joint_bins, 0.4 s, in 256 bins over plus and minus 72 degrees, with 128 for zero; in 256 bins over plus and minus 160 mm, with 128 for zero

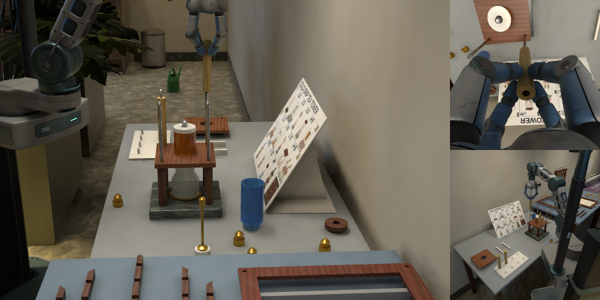R joints -2 -23 22 60 -1 98 -49, 599 174 1136, 0 0 -100, 26 96 -1, 16, tips 0 -17 157, 18 0 157, 0 18 157, -17 0 157. Torso joints 583. Base. Camera 1479 -1173 1459, -49 80 -35, 85 52 0

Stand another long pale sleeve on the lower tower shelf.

129 127 127 132 127 124 129 3 128 128 128 128 128 128 128 128 128 128 128 128 128 128 128 128
